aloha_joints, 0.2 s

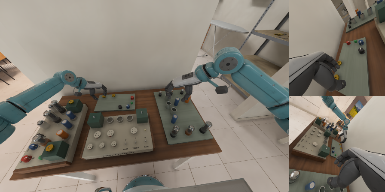R joints 60 55 -41 119 86 -78 -10, 436 -190 214, 0 1 -100, 45 89 1, 46, tips 15 17 124, 21 77 125, 4 77 125. L joints 72 39 -69 67 88 -54 -29, 615 229 82, -1 0 -100, -67 74 1, 39, tips 15 -20 124, 21 -74 125, 4 -74 125. Torso joints 316. Base. Head -6 47. Camera 145 -9 551, 68 -7 -73, -11 -99 0
[1.264, 0.683, -1.204, 1.172, 1.537, -0.946, -0.503, 0.40, 0.015, -0.020, 0.124, 0.021, -0.074, 0.125, 0.004, -0.074, 0.125, 1.039, 0.964, -0.709, 2.082, 1.502, -1.353, -0.167, 0.48, 0.015, 0.017, 0.124, 0.021, 0.077, 0.125, 0.004, 0.077, 0.125, 0.316, 0.000, 0.000, 0.000, -0.108, 0.812]

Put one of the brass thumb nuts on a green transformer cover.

[1.268, 0.576, -1.209, 0.986, 1.471, -0.873, -0.432, 0.41, 0.015, -0.020, 0.124, 0.021, -0.074, 0.125, 0.004, -0.073, 0.126, 1.038, 0.965, -0.708, 2.082, 1.503, -1.352, -0.168, 0.48, 0.015, 0.016, 0.124, 0.021, 0.077, 0.125, 0.004, 0.077, 0.125, 0.315, 0.000, 0.000, 0.000, -0.108, 0.812]
